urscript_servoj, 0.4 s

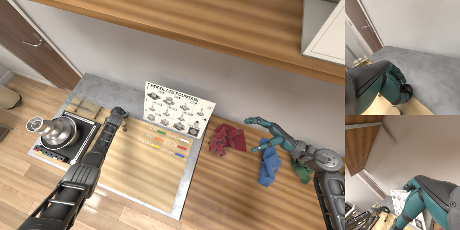R joints -39 37 27 116 117 -56 -4, 357 -309 424, -1 94 -34, 100 1 1, 96, tips 15 -12 123, 21 106 124, 4 106 125, -13 107 122. L joints 24 13 -18 36 -11 -24 71, 598 335 43, 16 -21 -96, -77 -64 1, 28, tips 15 -25 124, 24 -68 125, 6 -69 125, -10 -40 66. Torso joints 646. Base. Head 0 68. Camera 217 0 984, 37 0 -93, 0 -100 0
servoj([-0.6720, 0.6479, 0.4773, 2.0308, 2.0466, -0.9831, -0.0718]) # right
rq_move(0) # right
set_thumb([0.015, -0.012, 0.123]) # right
set_index([0.021, 0.106, 0.124]) # right
set_middle([0.004, 0.106, 0.125]) # right
set_ring([-0.013, 0.107, 0.122]) # right
servoj([0.4107, 0.2183, -0.3108, 0.6359, -0.1995, -0.4199, 1.2449]) # left
rq_move(181) # left
set_thumb([0.015, -0.025, 0.124]) # left
set_index([0.024, -0.068, 0.125]) # left
set_middle([0.006, -0.069, 0.125]) # left
set_ring([-0.010, -0.040, 0.066]) # left
set_torso([0.646])
set_base([0.000, 0.000, 0.0000])
set_head([-0.0019, 1.1901])

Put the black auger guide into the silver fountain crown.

rq_move(199) # left
set_thumb([0.015, -0.030, 0.124]) # left
set_index([0.024, -0.061, 0.125]) # left
set_middle([0.006, -0.070, 0.125]) # left
set_base([0.000, 0.000, -0.0006])
set_head([-0.0047, 1.1903])
